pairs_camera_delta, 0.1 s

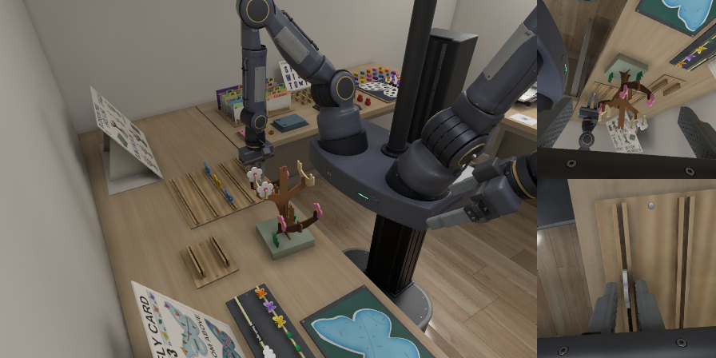R -37 -11 1215, 4 81 58, -87 32 -38, 19. L 326 47 631, -49 36 79, -64 47 -61, 110. Base. Camera 731, -4 -81 -58

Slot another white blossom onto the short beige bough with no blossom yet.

R: position x=+0 y=+0 z=+0 rotation rx=+0.0 ry=+0.0 rz=+0.0 grip=-19 | L: position x=+0 y=+0 z=+0 | base forward=+0 left=+0 turn_left=+0.0
